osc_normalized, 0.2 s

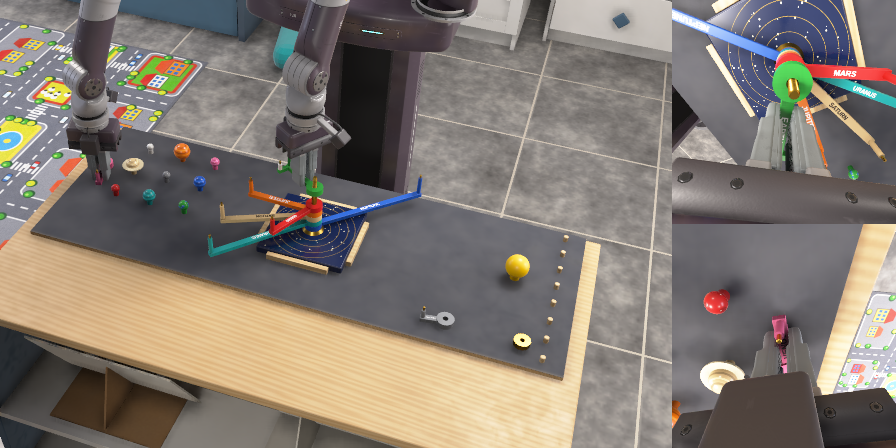R 434 -408 21, -1 0 -100, 28 -96 0, 11. L 423 27 131, 0 0 -100, 82 -57 0, 11. Base. Camera 1633 442 1156, -72 -20 -67, -31 95 5

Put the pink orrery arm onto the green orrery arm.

[0.000, 0.000, 0.000, 0.000, 0.000, 0.000, 1.00, 0.003, -0.001, -0.132, 0.000, 0.000, 0.000, 1.00, 0.000, 0.000, 0.000]
